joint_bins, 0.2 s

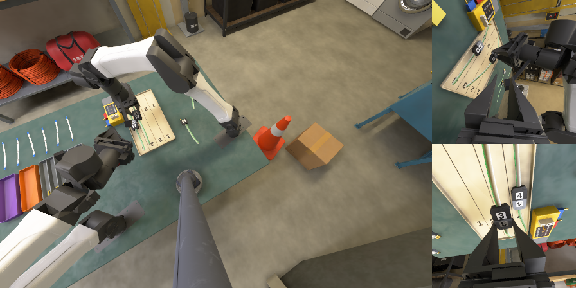R joints 41 37 67 66 101 51, 397 -6 66, 26 -4 -96, 19 98 1, 31. L joints 59 -43 157 2 105 -98, 287 92 163, 68 -61 -41, 12 -46 88, 27. Camera -118 -37 619, 27 -24 -93, -66 -75 0

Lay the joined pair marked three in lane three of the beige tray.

128 130 134 121 129 128 72 128 128 128 128 128 128 92
